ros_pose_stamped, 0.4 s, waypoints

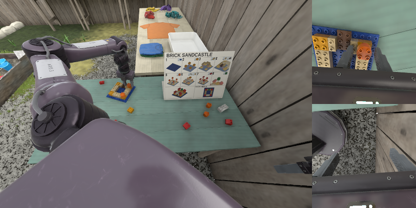R 403 -280 223, 0 0 -100, 70 -71 0, 110. L 410 549 44, 0 0 -100, 40 -92 0, 45. Base. Head 39 55. Camera 110 47 597, 44 36 -83, 63 -78 0
right_pose: {position: {x: 0.4030, y: -0.2795, z: 0.2228}, orientation: {x: -0.925, y: -0.380, z: 0.000, w: 0.001}}
right_gripper: {position: 0.1100}
left_pose: {position: {x: 0.4102, y: 0.5494, z: 0.0435}, orientation: {x: -0.979, y: -0.203, z: 0.001, w: 0.000}}
left_gripper: {position: 0.0452}
base: {forward: 0.0000, left: 0.0000, turn_left: 0.000}
head: {pan: 0.684, tilt: 0.967}

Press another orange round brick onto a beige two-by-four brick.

right_pose: {position: {x: 0.4028, y: -0.2796, z: 0.2228}, orientation: {x: -0.925, y: -0.380, z: 0.000, w: 0.001}}
left_pose: {position: {x: 0.4097, y: 0.5351, z: 0.0708}, orientation: {x: -0.979, y: -0.203, z: 0.001, w: 0.000}}
base: {forward: -0.0001, left: 0.0000, turn_left: 0.000}
head: {pan: 0.682, tilt: 0.967}
